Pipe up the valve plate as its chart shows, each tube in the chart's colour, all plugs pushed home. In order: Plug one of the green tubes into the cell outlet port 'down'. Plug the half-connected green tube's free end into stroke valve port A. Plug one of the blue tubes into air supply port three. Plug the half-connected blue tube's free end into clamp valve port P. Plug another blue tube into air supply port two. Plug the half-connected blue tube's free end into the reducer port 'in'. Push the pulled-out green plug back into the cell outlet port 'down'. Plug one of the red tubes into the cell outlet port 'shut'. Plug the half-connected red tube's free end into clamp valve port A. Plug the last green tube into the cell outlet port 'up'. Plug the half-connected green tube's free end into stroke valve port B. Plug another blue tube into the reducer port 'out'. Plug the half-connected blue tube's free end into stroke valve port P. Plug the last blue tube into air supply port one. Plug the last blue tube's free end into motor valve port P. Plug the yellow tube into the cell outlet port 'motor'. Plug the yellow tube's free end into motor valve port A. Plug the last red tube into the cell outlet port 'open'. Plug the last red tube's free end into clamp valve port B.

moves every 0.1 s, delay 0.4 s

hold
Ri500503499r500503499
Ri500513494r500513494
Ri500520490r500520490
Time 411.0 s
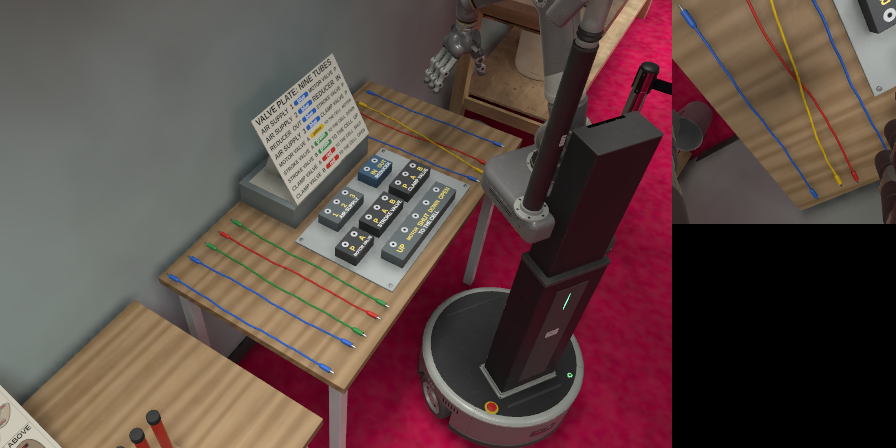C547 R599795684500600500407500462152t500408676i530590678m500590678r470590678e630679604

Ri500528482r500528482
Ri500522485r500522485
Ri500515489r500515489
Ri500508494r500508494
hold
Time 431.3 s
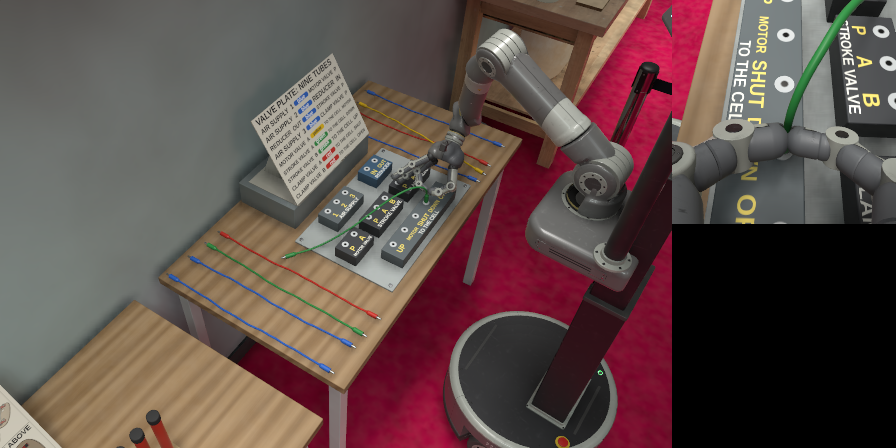C547 R573849605456562435417499556000t500491658i530611668m500512660r470610668e604721600

R500508499t500512492i500498501r500498501
R500510499i500498501m500481489r500497501
Rt500513492i500498501m500480489r500498501
Ri500498501m500480488
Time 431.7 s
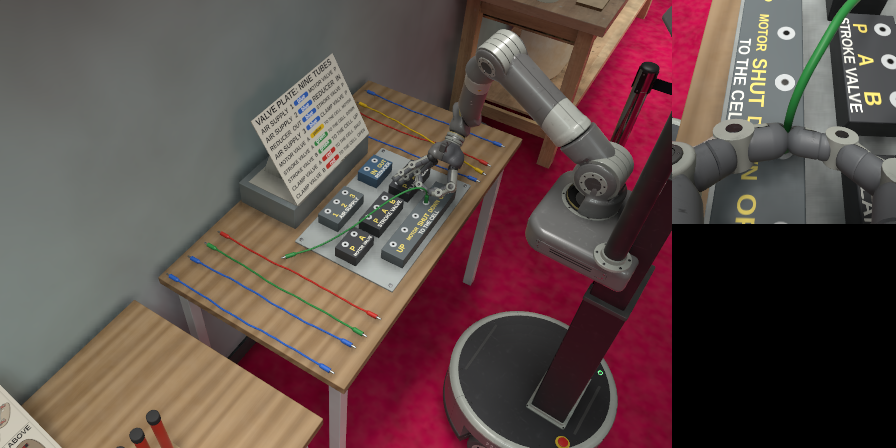C547 R573850605456562435417499556000t500491658i530607670m500512659r470608670e604722600

Rt500514491i500498501m500479488r500498501
Ri500498502m500478487
Ri500498502r500498502
R499505499t500515490i500497502m500477486r500498502
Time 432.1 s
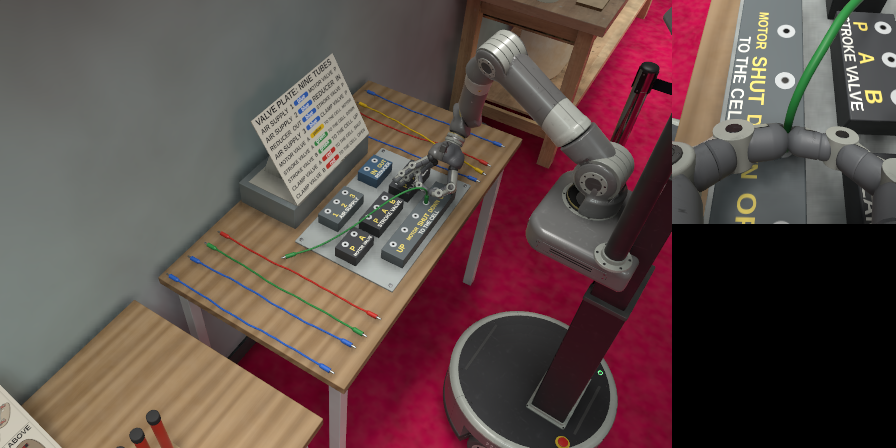C547 R573850605455562435417499556000t500491658i530605671m500512659r470604671e604722601

R499500498r500498501
R499499498t500510493i500504498m500483490r500503498
Rt500499497i500515490m500495497r500514491
Rt500490499i500516490m500506500r500516490
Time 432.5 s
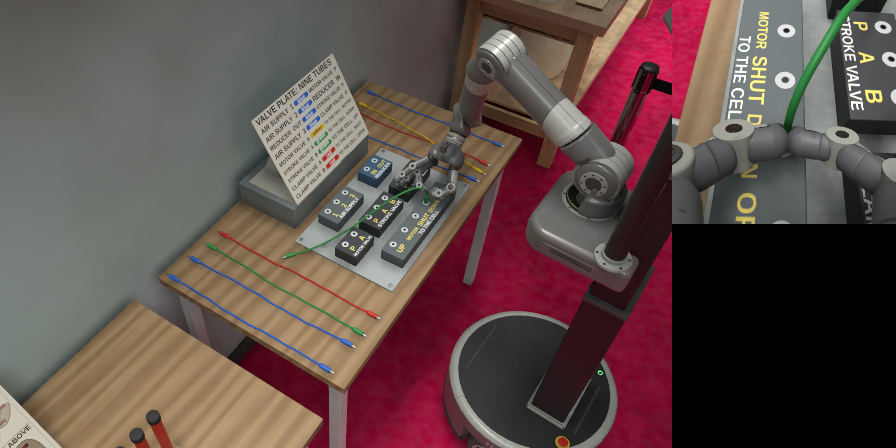C547 R573850605456562436417499556000t500491658i530602673m500511659r470603673e604722600

Rt500488500i500516489m500508501r500516489
Rt500489501i500513490m500510502r500512490
Rt500494501m500505501r500508493
Rt500498500i500504496m500501500
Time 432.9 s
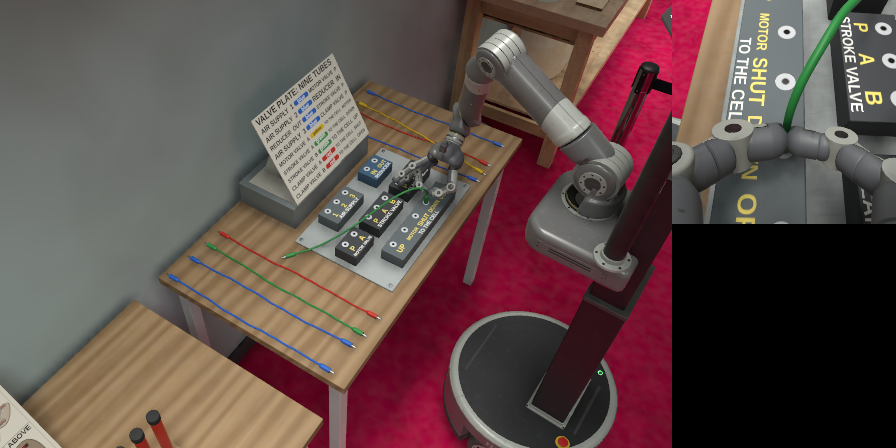C547 R573850605456562435417500556000t500489657i530612667m500511659r470612667e604722600

hold
hold
hold
R506487509
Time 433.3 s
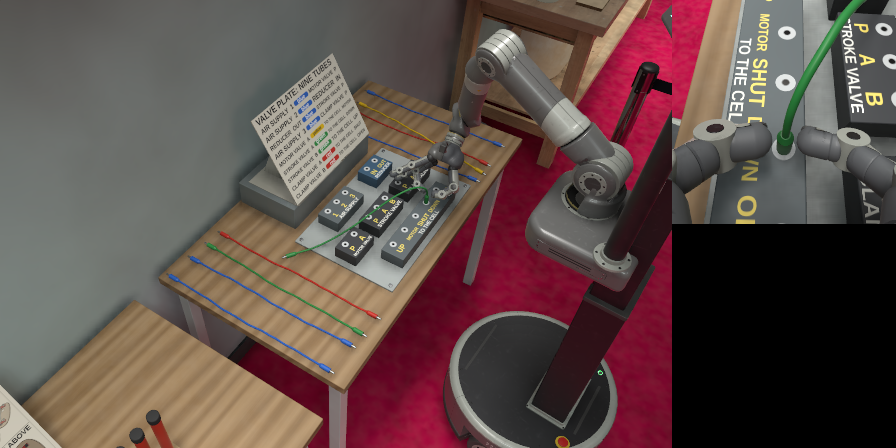C547 R573850605456562435417500556017t500479658i530624657m500519660r470624658e604722600

R511475519500499499500
R513469530503496498500
R510469537505492497500e509487497
R504476535509484495500
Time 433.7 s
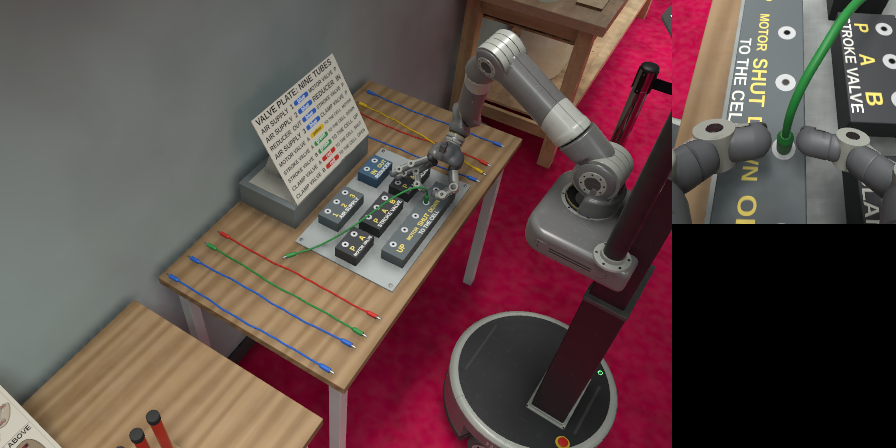C547 R574848606456562435417500556017t500479658i530625657m500519660r470624657e605720600

R498485530511476495500
R495491526512473495500
R495493525513473496500
R495493524513476498500
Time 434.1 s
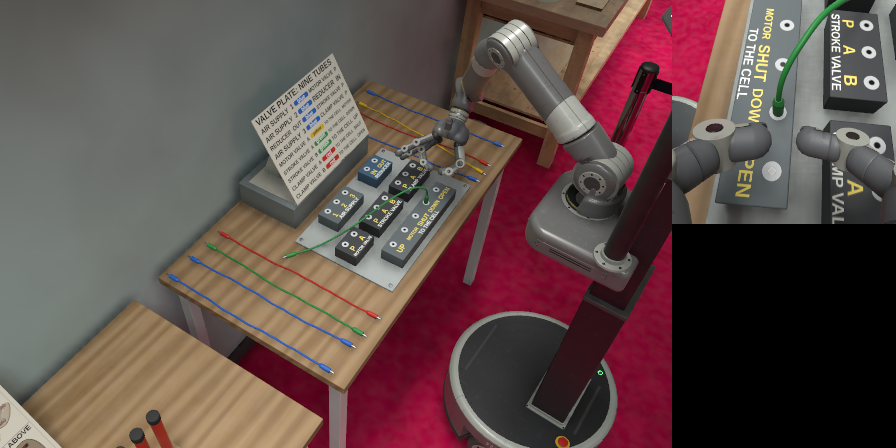C547 R578835621468570436411499545017t500479658i530625657m500519660r470624657e609714599

R496493522511479499500e492504494
R497494521507486500500e494506499
R497496519503493500500
R499498512501497500500
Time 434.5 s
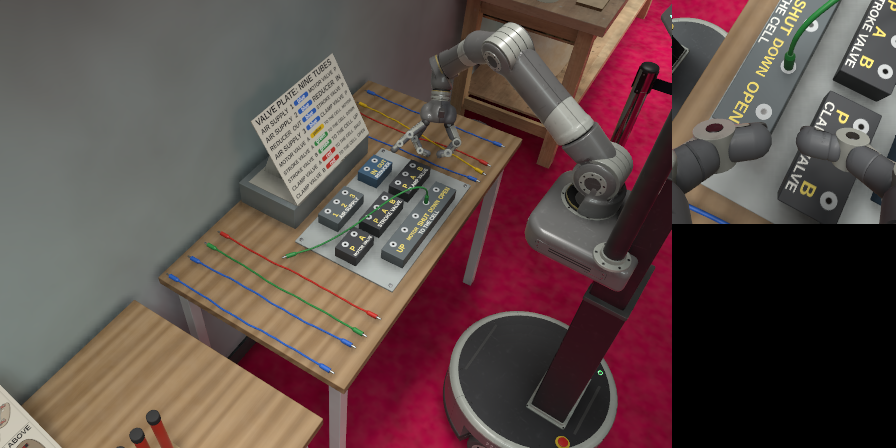C547 R577832632496582443400500507016t500479658i530625657m500519660r470624657e606716597

R500500503501499500500
R500500499
hold
hold
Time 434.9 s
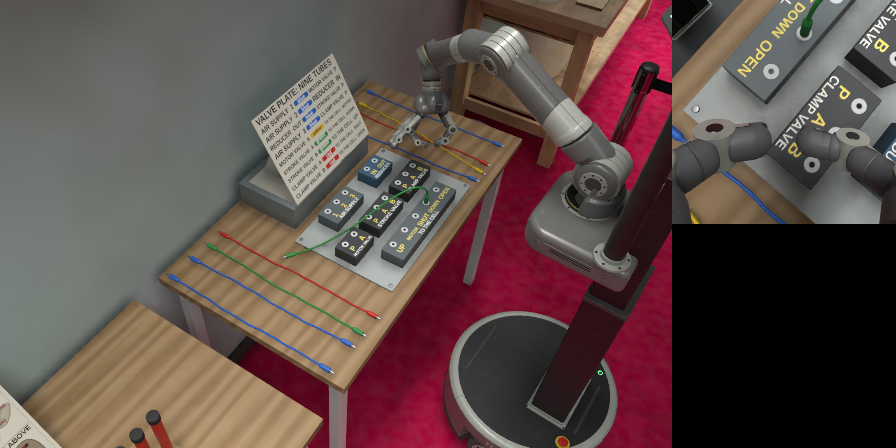C547 R577830640504586449400500493016t500479658i530625657m500519660r470624657e605718598

B501500505
B503500515
B505500526
R498500499 B507500536
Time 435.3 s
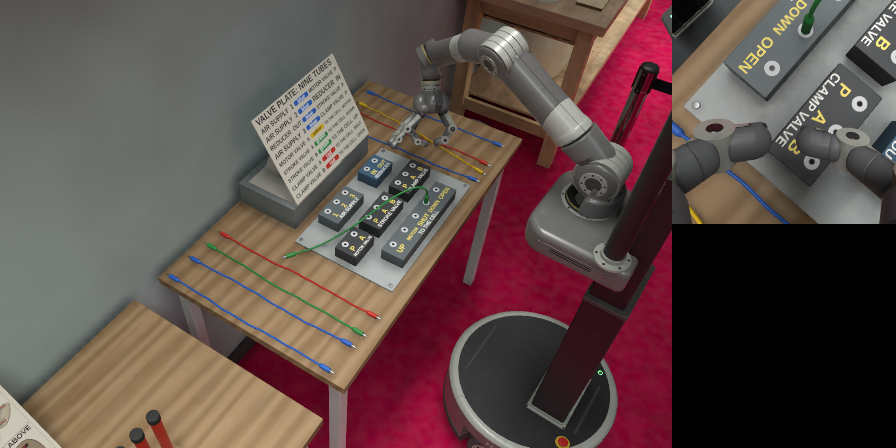C547 R577830640504586449400500493016t500479658i530625657m500519660r470624657e605718597

R499500499 B510500546
B511501554
B512501561
R500500499 B514501567
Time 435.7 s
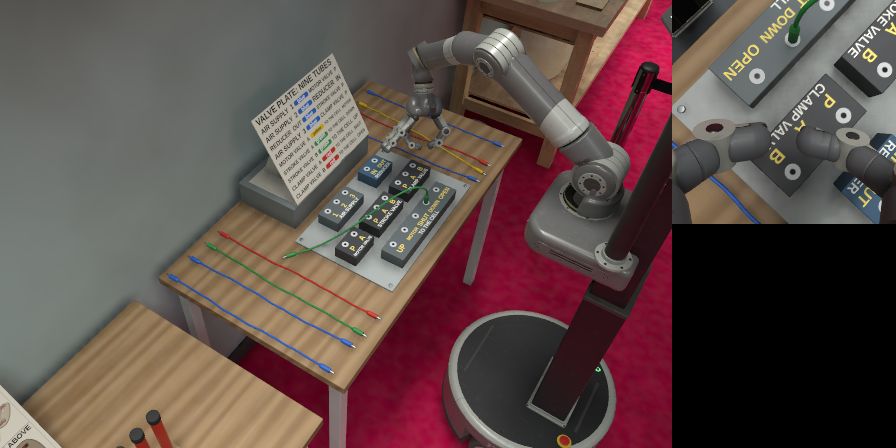C547 R567830633507586450401500486016t500479658i530625657m500519660r470624657e599718593

B515501571
R499500499 B515501575
B516501577
B516501577
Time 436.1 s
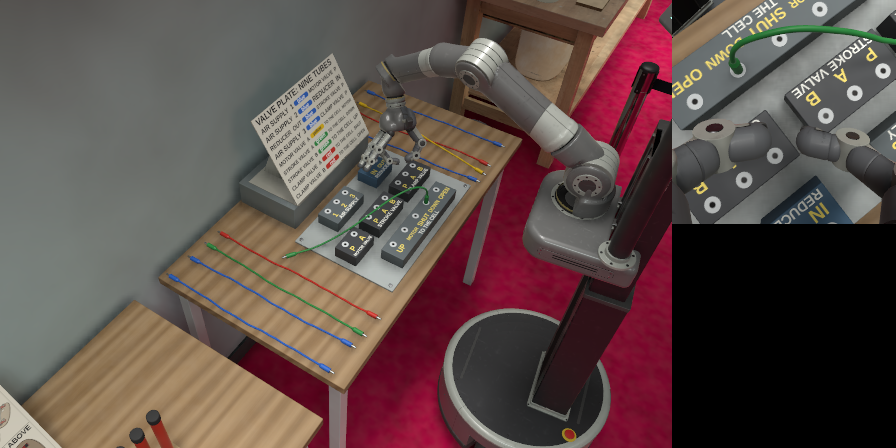C547 R547830613517586452405500467016t500479658i530625657m500519660r470624657e585718580

B516501576
B515501574
B514501570
B513501564
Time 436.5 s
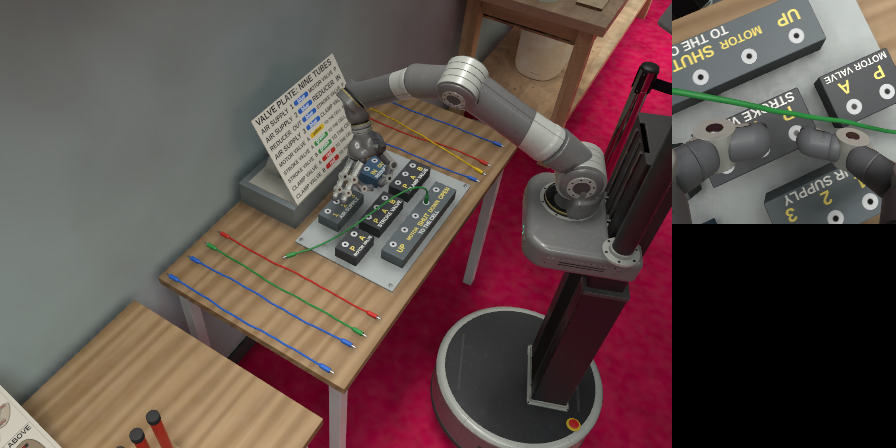C547 R526830583527586457416500446016t500479658i530625657m500519660r470624657e571718560

B512501557
R500500501 B510501549
B508501540
B506501530
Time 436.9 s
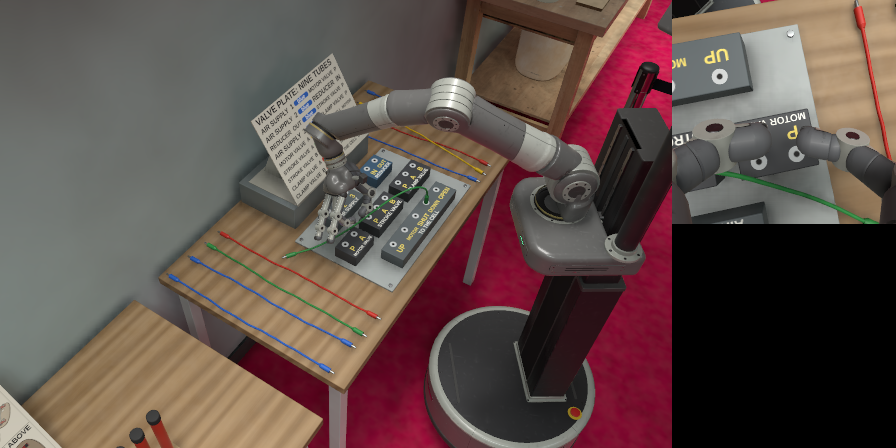C547 R514830552536586464429500429016t500479658i530625657m500519660r470624657e563718539

R500500502 B504500520
B502500510
hold
hold
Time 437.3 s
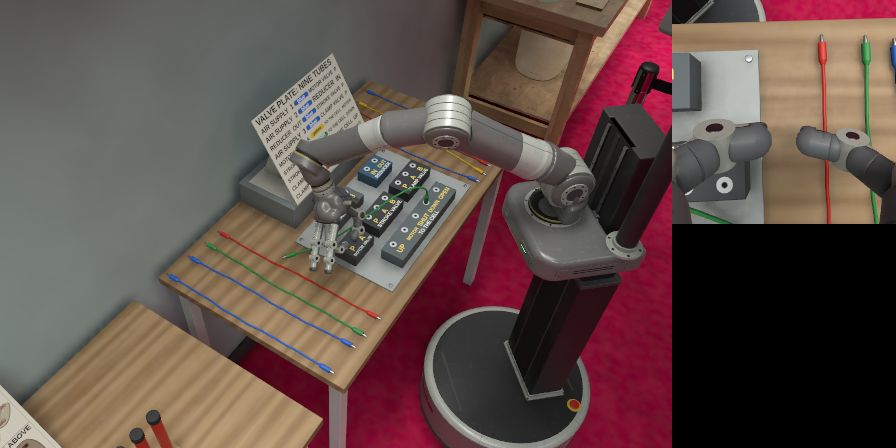C547 R510830533540586469439500421016t500479658i530625657m500519660r470624657e561718526

R498484502500496500500
R494467504500491500500
R490453507500486501500
R485447511501481502500
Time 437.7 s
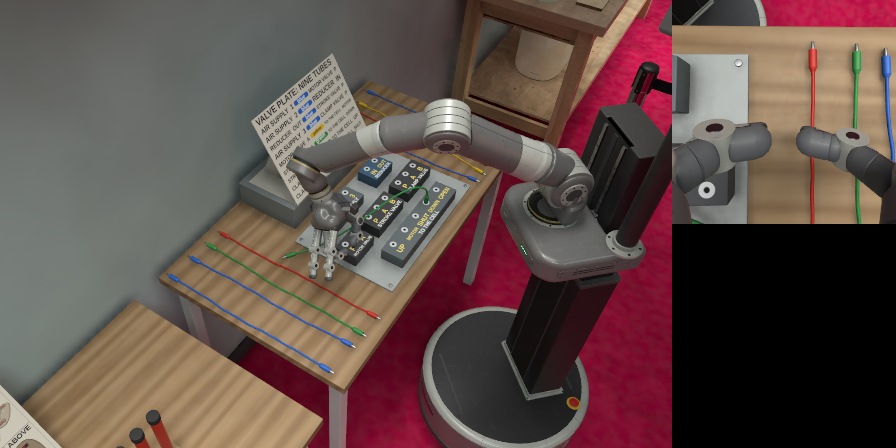C547 R509830531541586470440500420016t500479658i530625657m500519660r470624657e560718525

R475448519502479503500e498501508
R467456525502477504500e490512510
R460472532502476506500
R456488537502475509500
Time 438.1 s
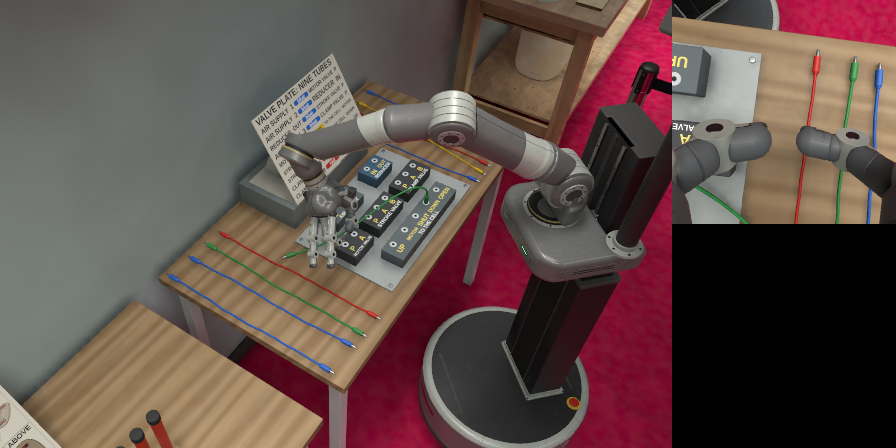C547 R505811535544587479458500409016t500479658i530625657m500519660r470624657e563713528

R455505538501475512500
R459519535499476515500
R470531526498478516500
R480537517497481516500
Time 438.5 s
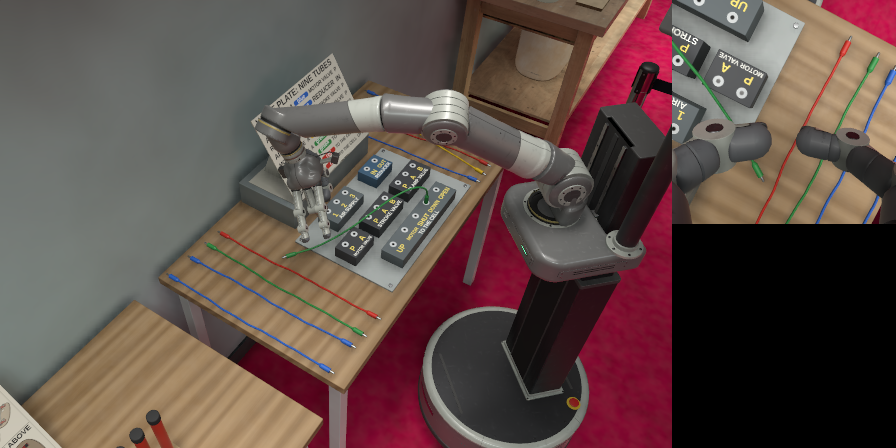C547 R488798549539592497493500400016t500479658i530625657m500519660r470624657e558720534

R487541511496483516500
R493544507495484516500
R498545504494485516500e512482509
R500546502494486515500
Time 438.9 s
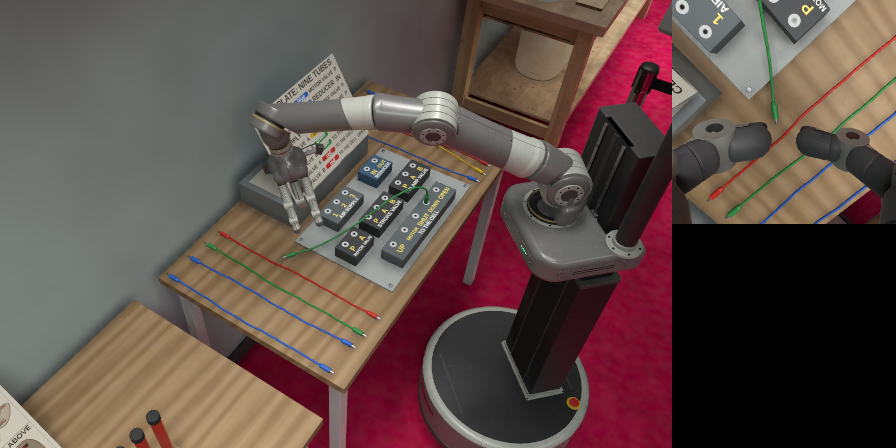C547 R475810561518598504526499403016t500479658i530625657m500519660r470624657e557722539

R501547500494488514500
R501541501495492510500
R501530501
R501518499499499502500
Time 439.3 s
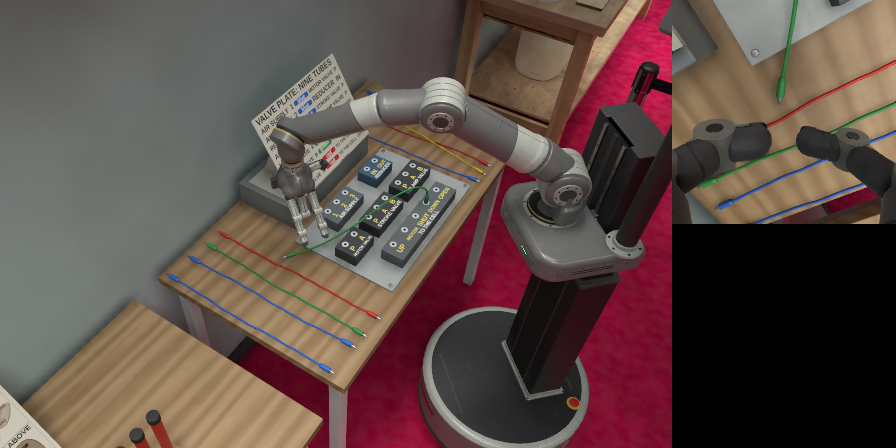C547 R472830563497600498548499412016t500479658i530625657m500519660r470624657e560717544

hold
hold
R500502500499500501500
R499514499497500503500
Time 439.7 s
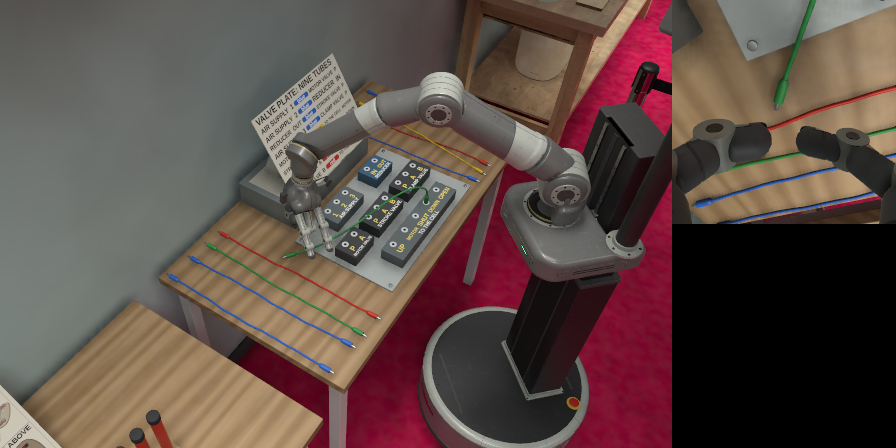C547 R472844563489599493554500416016t500479658i530625657m500519660r470624657e559719549

R498527500494500505500
R499537501490501508500
R499542500488501510500
R500540500490501509500
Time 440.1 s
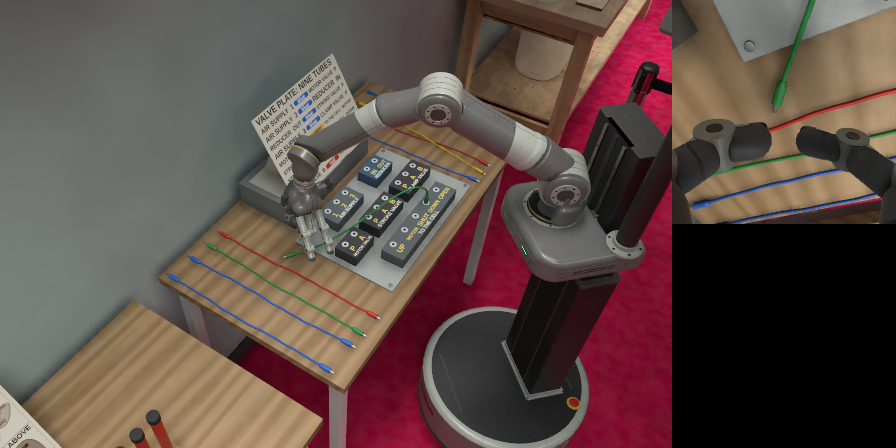C547 R472846562486599491554500416016t500479658i530625657m500519660r470624657e559720551

R500535500492501506500e502526542
R500526500e502523534
R500517501498500502500e502515520
R500508499e501508509
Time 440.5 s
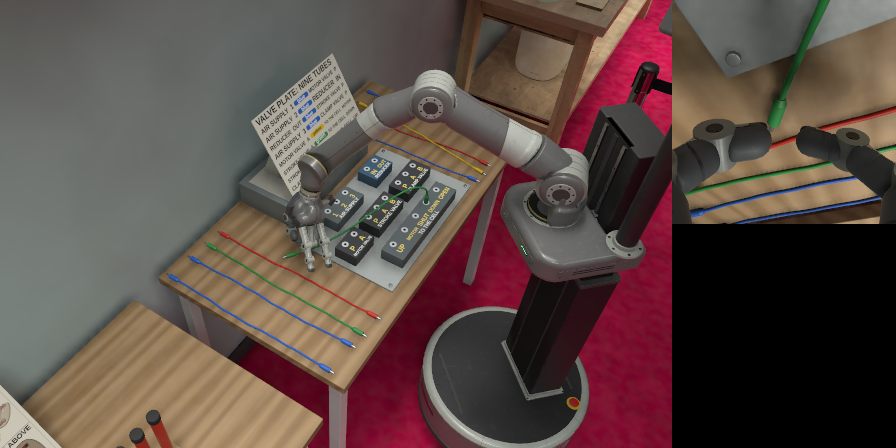C547 R471863562475594477553494416016t500479658i530625657m500519660r470624657e558729567

Re501502504
R501503499500500500500
Rt500504501m500496500
Rt500504501m500495500
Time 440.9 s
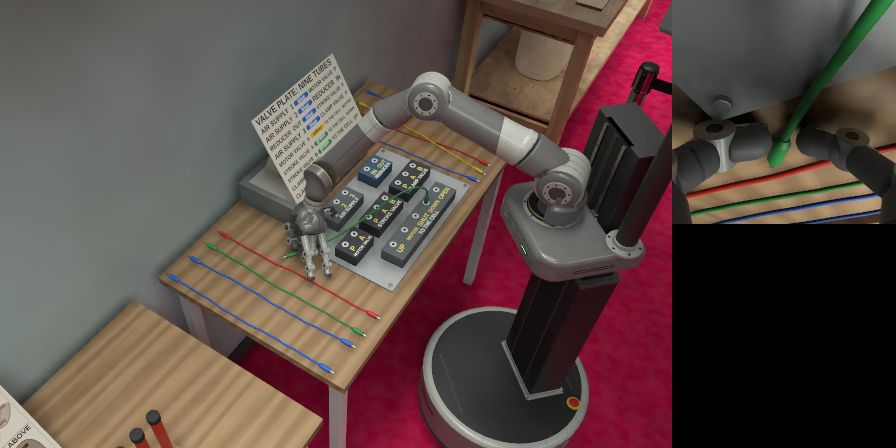C547 R471871562472592474553492416016t500480657i530625657m500519660r470624657e558736576

Rt500504501m500495500
Rt500503501m500495500
R501502499t500503501m500495500
Rt500503501m500495500
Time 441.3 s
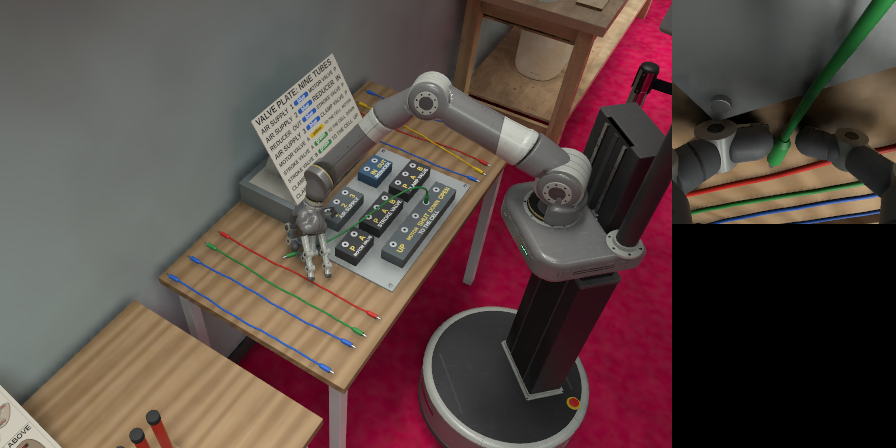C547 R471871562471592474553493416011t500482657i530625657m500516660r470624657e558736576

Rt500499500m500499499
Rt500506496i500497503m500488493r500497503
Rt500513492i500494506m500478485r500493506
Rt500518489i500493506m500471480
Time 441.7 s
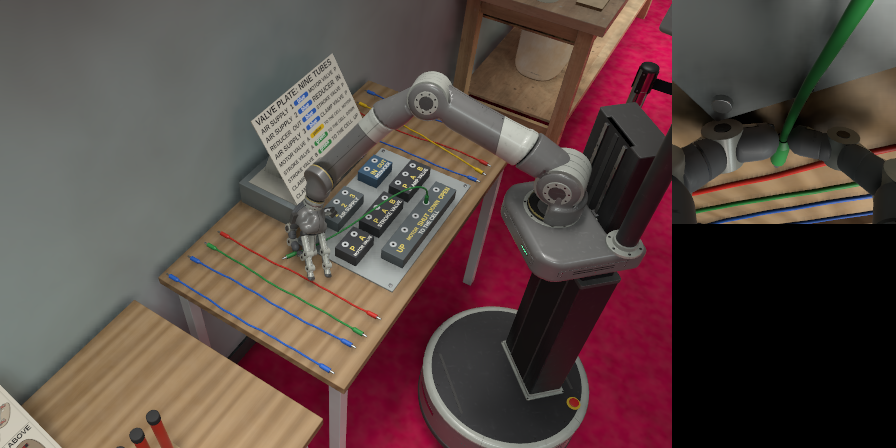C547 R471871562471592474553493416005t500484658i530625657m500513661r470624657e559735576

Ri500492506r500492506
Ri500492506r500492506
Rt500519488i500492506m500471479r500492506
Ri500492506r500492505
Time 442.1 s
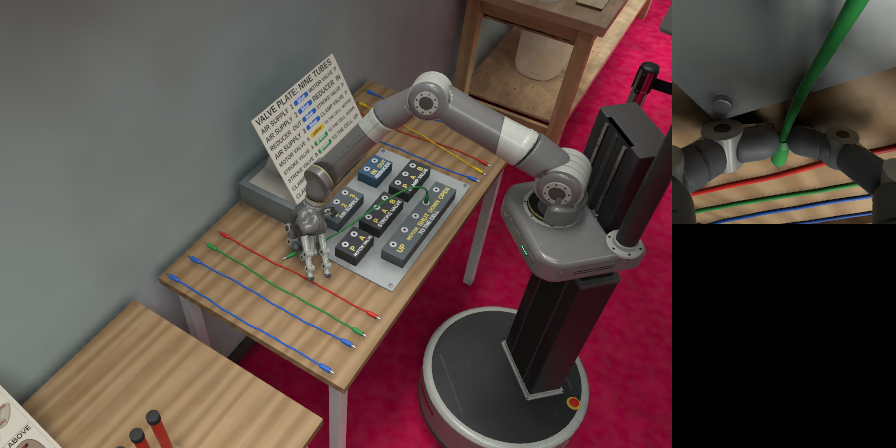C547 R471871562471592474553493416005t500484658i530621660m500512660r470619662e558735576

Rr500492505
Ri500492506r500492505
Rr500492505
Rr500492505
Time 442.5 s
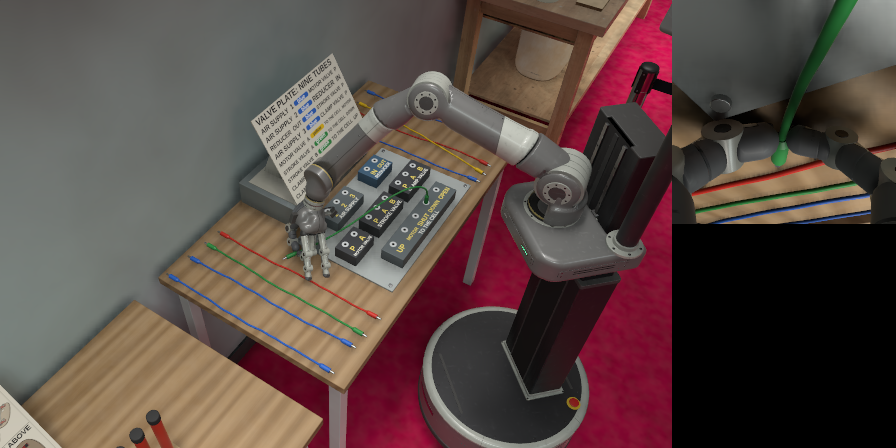C547 R471871562472592473553492416005t500484658i530617663m500512661r470610668e558736576

Ri500494504r500494503
R502503500t500514491i500497502m500477484r500503498
R503503501t500504496i500503498m500492493r500514491e502500504
Rt500496499i500505496m500505498r500521486e503501506
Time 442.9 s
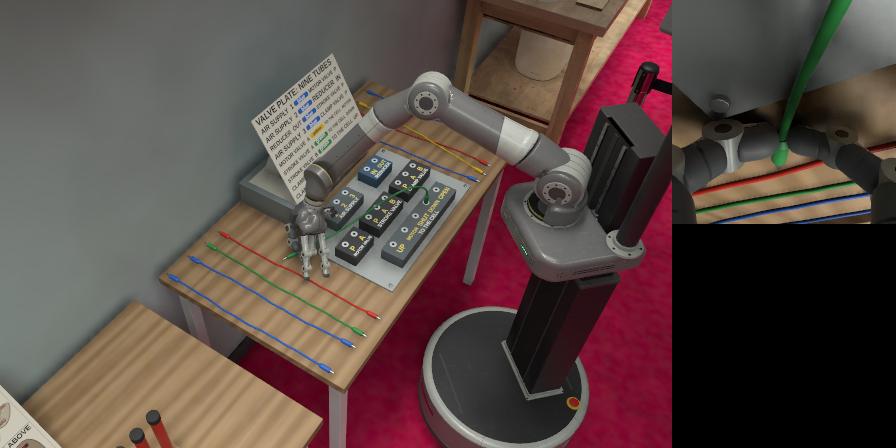C547 R471871562472592473553491416005t500484658i530616664m500512661r470601674e558736577

R502503501t500495500i500505496m500507499r500522484
Rt500494500i500503497m500508500r500514490
Rt500494501i500505495m500505501r500508494
Rt500502501i500506494m500497500
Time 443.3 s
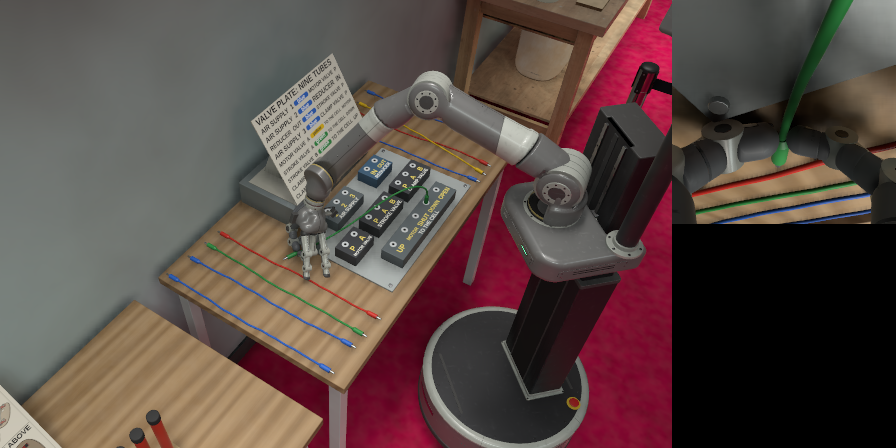C547 R471871562472592473553492416005t500484657i530620662m500512660r470610668e559736578

Rt500505501i500505495
Rm500495500
Rt500504500m500495500
Rt500503500m500496500
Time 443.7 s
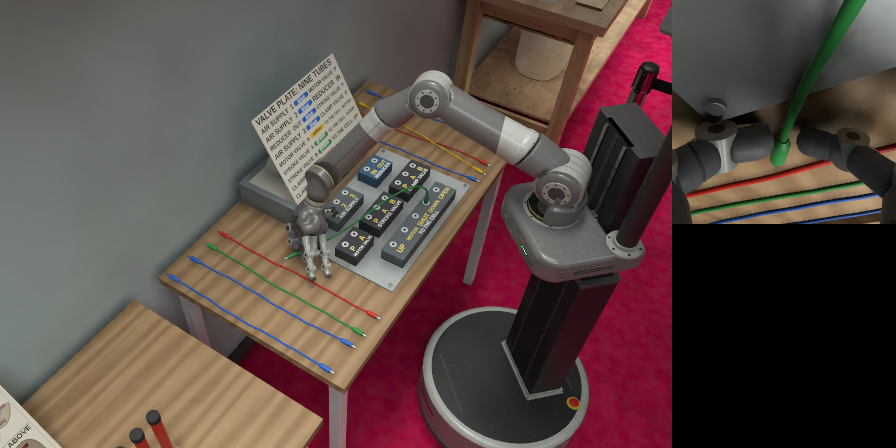C547 R472871562472592473554492416015t500480657i530620661m500519660r470625657e559736578

Rt500498500m500495500
Rt500504497i500503497m500491495r500499500
Rt500511493i500499500m500481488r500496503
Rt500518489i500496503m500473480r500493506
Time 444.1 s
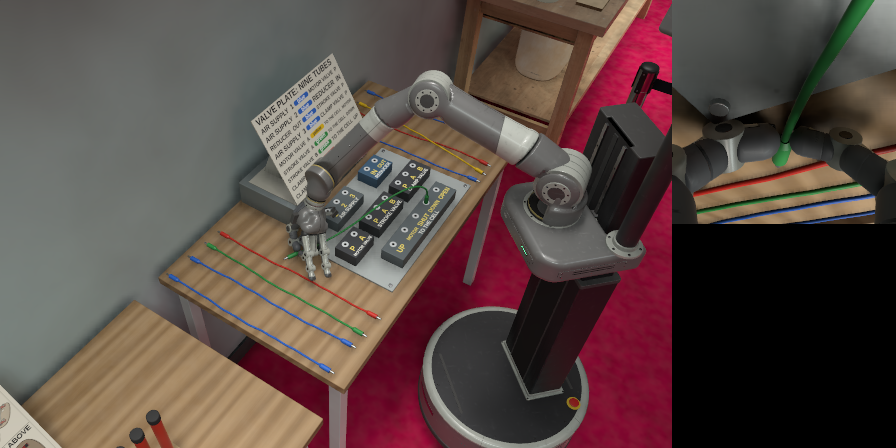C547 R472871562472592474553492416005t500485658i530620661m500514660r470624658e559736578

Ri500493505r500493506
Ri500492506m500472480r500494504
R500503501t500518488i500492506r500494504
Rr500495503
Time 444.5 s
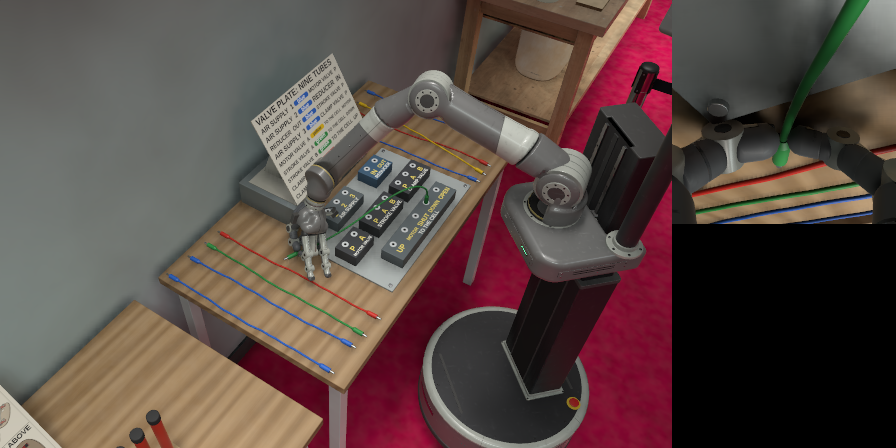C547 R472871562472592473553492416005t500485658i530618662m500513660r470617664e559736578

Ri500493505r500493504
Rr500493504
R500500500500500500500r500493504
Rr500493503
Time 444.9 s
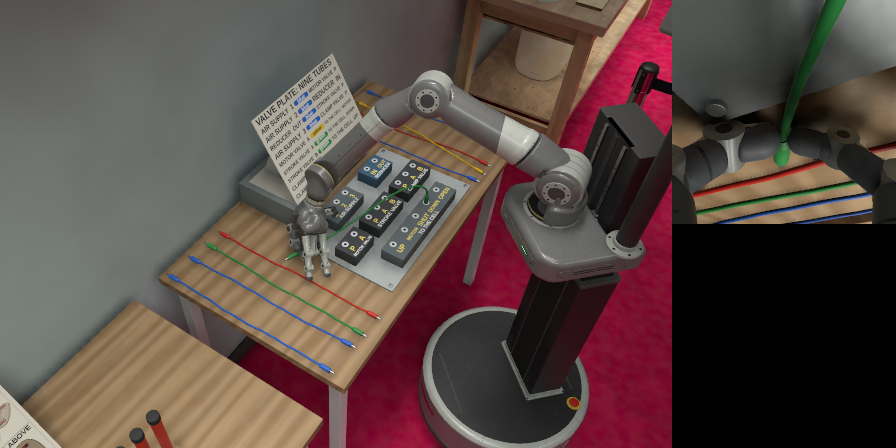C547 R472871562473592472553490416005t500485658i530615665m500513660r470610669e559736578

hold
Rr500495502
R500500500500500500500r500496502
hold
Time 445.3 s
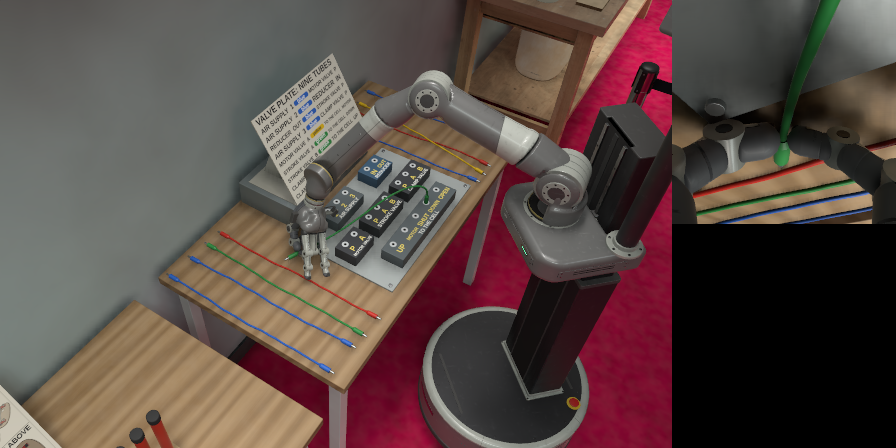C547 R472870562474592471553489416005t500485658i530610669m500513660r470602673e559736579

hold
hold
hold
R500500500500500500500
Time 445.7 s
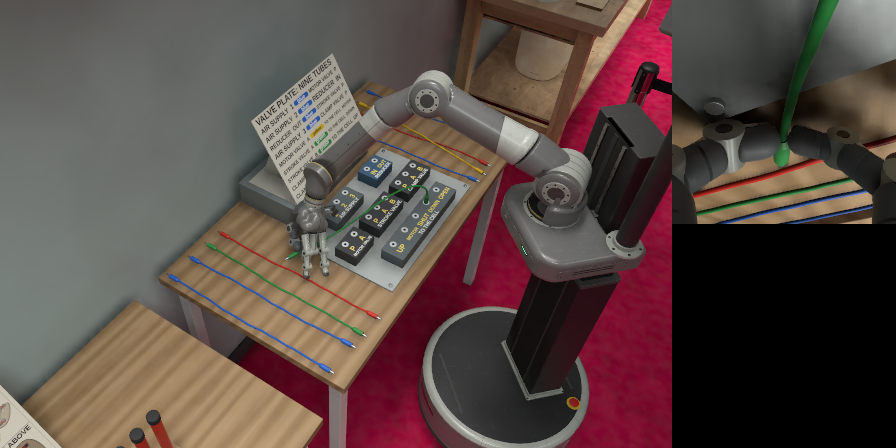C547 R472870562474592470553488416005t500485658i530608670m500513660r470596676e559736579

hold
hold
hold
Rt500511493i500499500m500482489
Rt500502499i500501500m500496499
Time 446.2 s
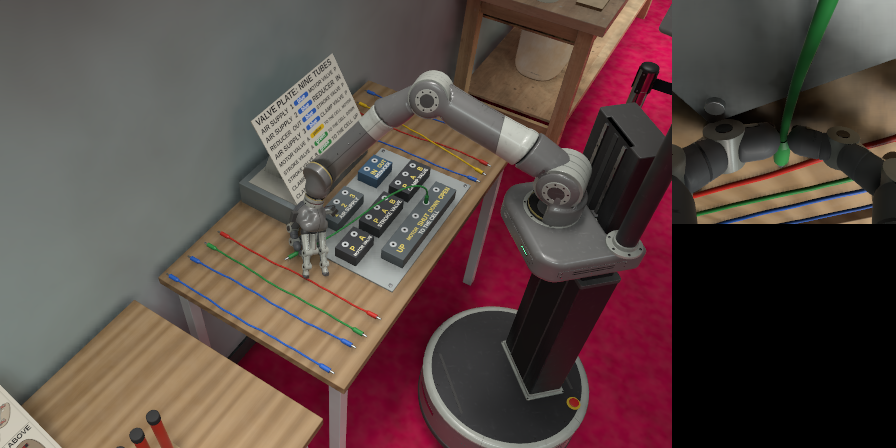C547 R472870562475592470553487416005t500485658i530607671m500513660r470595676e560736579

Rt500499500m500501500
Rt500497500m500503500
Rt500496500i500501499m500504500
Rt500494500i500502498m500506500r500505497
Rt500496500i500509494r500516491
Ri500514490r500517491
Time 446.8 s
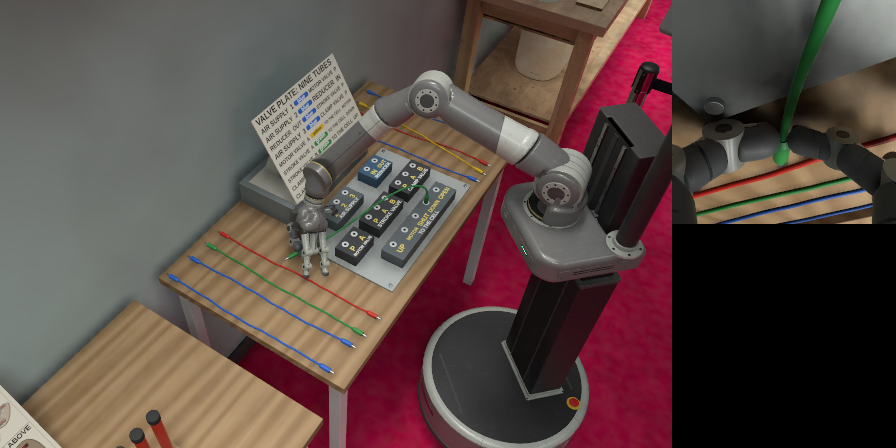C547 R472870562475592470553487416005t500484658i530608671m500513661r470595676e560736579

Ri500514489r500516490
Rt500499500r500514490
R500497500503500501500r500512491
R499488501506499501500i500505496m500500499r500509493e502486490
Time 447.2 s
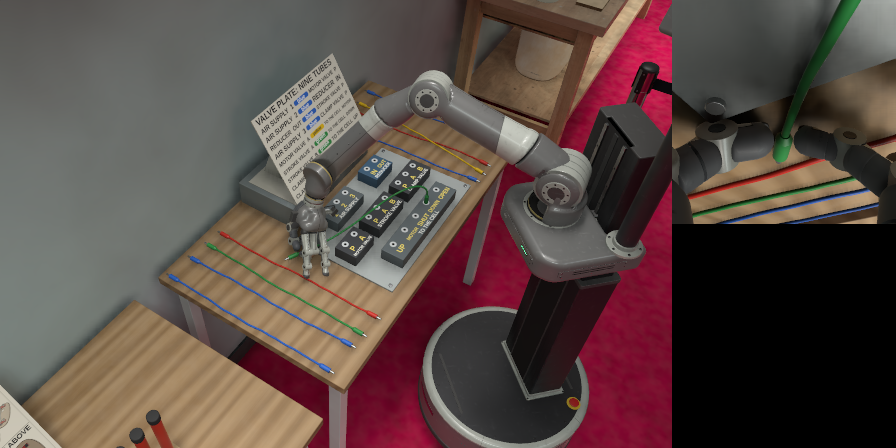C547 R472870562474592470553488416015t500480658i530613667m500518661r470604672e560736579

R499476501508499498500r500505496e502479482
R500464501509500494500
R500458499510500492500i500501499
R499460499509500492500
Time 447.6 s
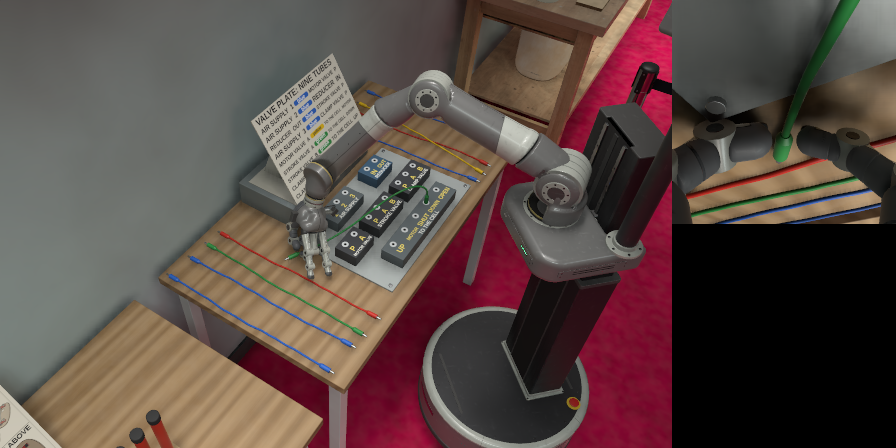C547 R472869562474593473553491416017t500479658i530621661m500519661r470622660e560733577

R499467499508500493500
R500476500505500495500
R500484500503500497500
R500493500
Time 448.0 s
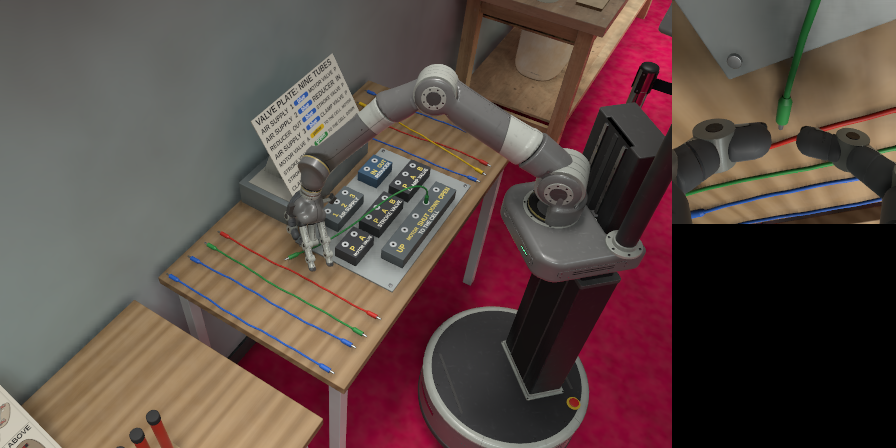C547 R472853562481597486553498415017t500479658i530625657m500519660r470625657e561722564

hold
hold
hold
R501513500497498502500
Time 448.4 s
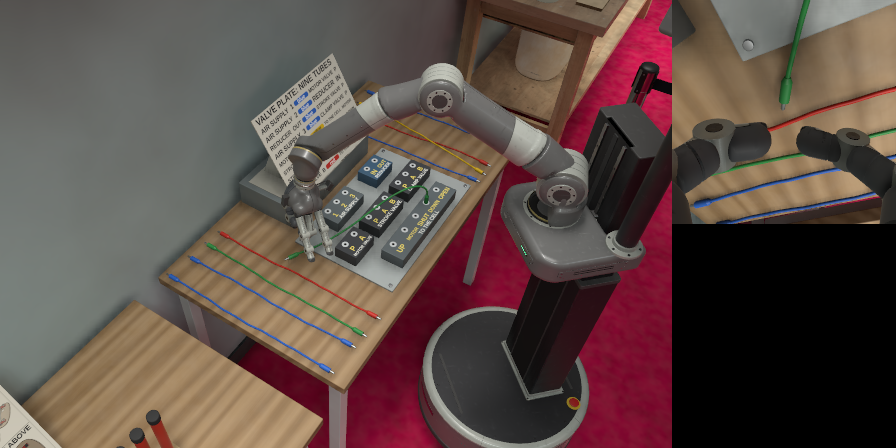C547 R472844562487599492553500415017t500479658i530625657m500519660r470625657e561719559

R501528500494496505500
R502538500490494507500
R502541500488493508500
R502539501490494508500
